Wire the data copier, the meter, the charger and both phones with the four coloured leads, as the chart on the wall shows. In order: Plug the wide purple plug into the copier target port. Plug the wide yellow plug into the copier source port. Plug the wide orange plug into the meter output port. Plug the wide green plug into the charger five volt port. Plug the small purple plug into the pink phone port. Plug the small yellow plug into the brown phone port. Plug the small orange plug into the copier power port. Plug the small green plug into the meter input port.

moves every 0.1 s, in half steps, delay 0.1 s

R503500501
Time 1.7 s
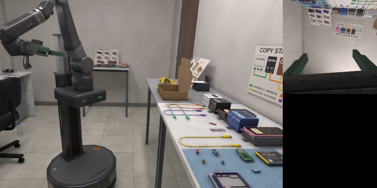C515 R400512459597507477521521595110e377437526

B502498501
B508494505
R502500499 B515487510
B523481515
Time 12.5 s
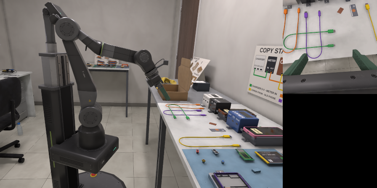C515 R536564475557582502504500400110e415486470

R564520545
R574524551500498500460
R580526555500498500475
R582524557502498498479
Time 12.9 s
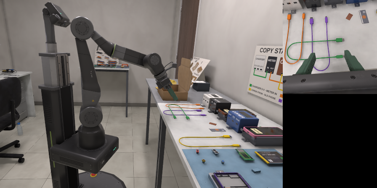C515 R553570486557582503505500400055e433484474

R580524557
R580526555500498500484
R578524555
R574522551500498498492
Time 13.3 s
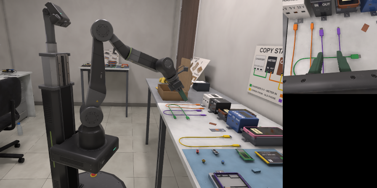C515 R571575498557582503506500400025e453486481

R558518540
R541512528
R519504513
R504500504
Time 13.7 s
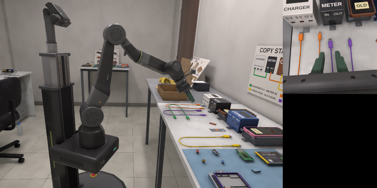C515 R578578503557582504507500400025e463489486

hold
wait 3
R496498498
hold
hold
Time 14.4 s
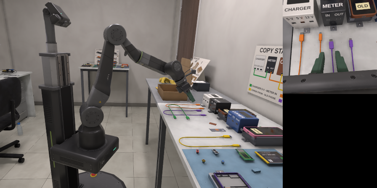C515 R578578503558582504507500400025e463489486

R498498498
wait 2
R510514498
R522532499
R532544499
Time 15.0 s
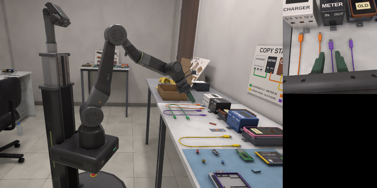C515 R581582503558582504507500400025e467490487

R534546499
R530544501
R524536501
R518526501
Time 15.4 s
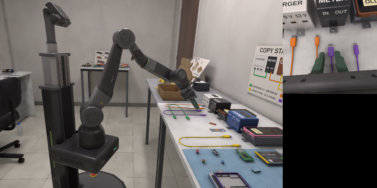C515 R587591503557582504507500400025e476494489

R512518500
hold
R500502498500500500475
hold
hold
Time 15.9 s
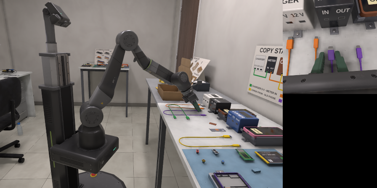C515 R589593504558582504507500400025e479495490

hold
hold
hold
hold
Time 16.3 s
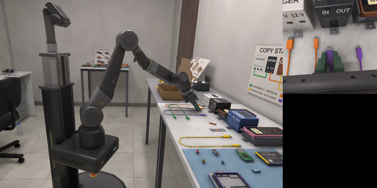C515 R589593504558582504507500400015e479495490

hold
R500478498
R500452496
R500430492
R501424482
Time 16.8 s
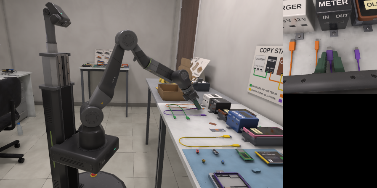C515 R590586503558582504507500400015e475494489

R506436458
R513454430
R518476413
R518492407
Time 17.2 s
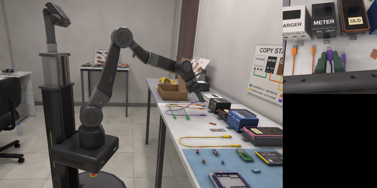C515 R592574490557582504507500400015e473492483

R520498403
R520498403
R518500403
R518502403
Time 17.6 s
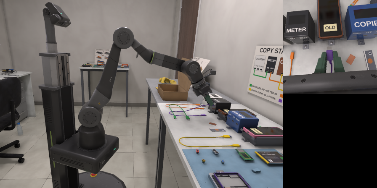C515 R597574468557582504507500400015e477493477

R520500405
R520504411
R519518433
R520532457500500498500
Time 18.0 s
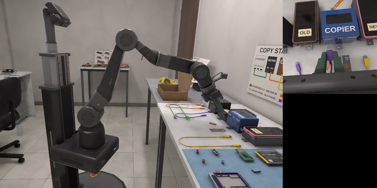C515 R601576450557582504507500400015e483496470

R519538479
R514536495
R508520500
hold
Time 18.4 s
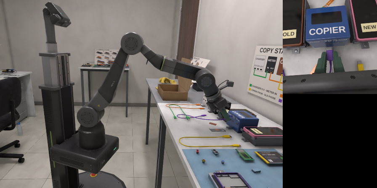C515 R605583447558581504507500400015e488499469

hold
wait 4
R498498502
hold
hold
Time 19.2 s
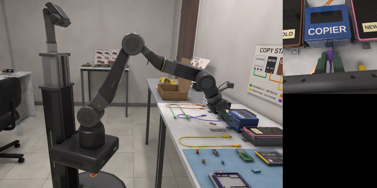C515 R605583447558581504507500400015e488499469

hold
R500498500500500502500
R504498500500500506500
R510498502
R512498502500502502500
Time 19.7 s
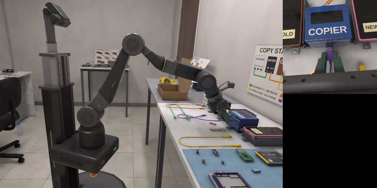C515 R606583447556583504507500400015e490500469

R514500503
R516502503
R518502501
R522502503
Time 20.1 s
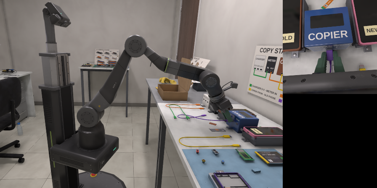C515 R608583448555584504506500400015e493502469

R520504503500500498500
R512502502
R502500500
R494496500
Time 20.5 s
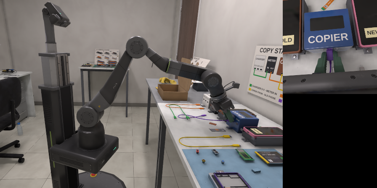C515 R609584448554584503506500400015e493502469

R492496500
hold
hold
R494496502500498500510
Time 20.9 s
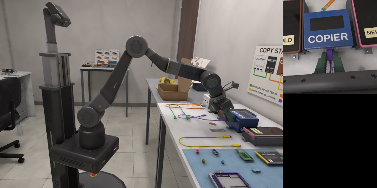C515 R609584448556583504507500400015e493502469

hold
hold
R492496500500500502500
R494496500
hold
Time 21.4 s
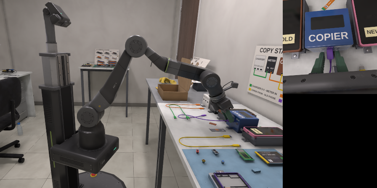C515 R608583448555583503507500400025e492502469

R494488500
R484466497
R469454487500500498500
R451456468
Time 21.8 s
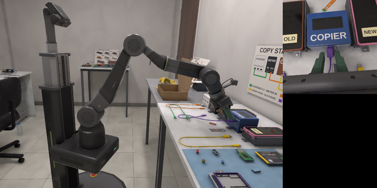C515 R605578447555583503507500400025e488499469

R442470450500498498500
R439490437500498496500
R441506433500498496500
R443508436
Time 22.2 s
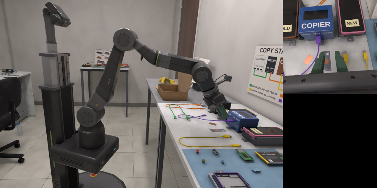C515 R592575434557582504508500400025e478494465

R450506444502498498500
R462504458
R475502475
R488500492
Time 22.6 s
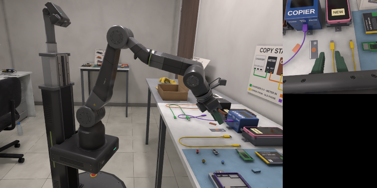C515 R584576425558581506509501400025e473493461

hold
hold
hold
R512516500
R524532499
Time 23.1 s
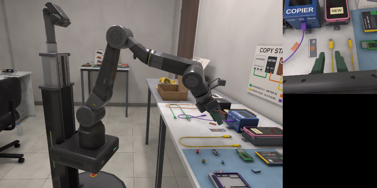C515 R584576425558581506509500400025e475493461

R534544499
R536546501
R534544503
R526538503
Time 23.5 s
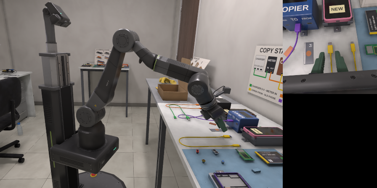C515 R592586425558581506509501400025e484498459

R520528503
R514518503
R506508500
hold
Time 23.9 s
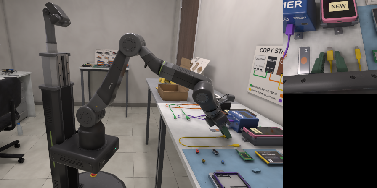C515 R596592425558581506509501400025e488500458

hold
R498498502500500500475
hold
hold
hold
